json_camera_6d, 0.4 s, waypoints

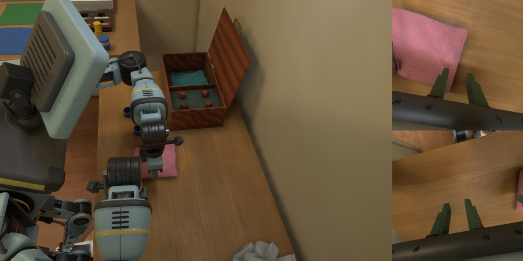R -173 230 838, -7 66 74, -18 -74 65, 28. L -145 137 1065, -9 62 78, 17 78 -60, 34. Base. Camera 959, 7 -66 -74
{"right": {"position": [-0.173, 0.230, 0.838], "rotation": [-0.981, 0.083, -0.173, -0.176, -0.743, 0.645], "gripper": 0.028}, "left": {"position": [-0.145, 0.137, 1.065], "rotation": [0.981, -0.076, 0.177, 0.170, 0.779, -0.604], "gripper": 0.034}, "base": [0.000, 0.000, 0.000]}

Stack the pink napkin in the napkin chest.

{"right": {"position": [-0.173, 0.230, 0.838], "rotation": [-0.981, 0.083, -0.173, -0.176, -0.744, 0.645], "gripper": 0.028}, "left": {"position": [-0.146, 0.164, 1.114], "rotation": [0.988, -0.045, 0.149, 0.126, 0.789, -0.601], "gripper": 0.034}, "base": [0.000, 0.000, 0.000]}
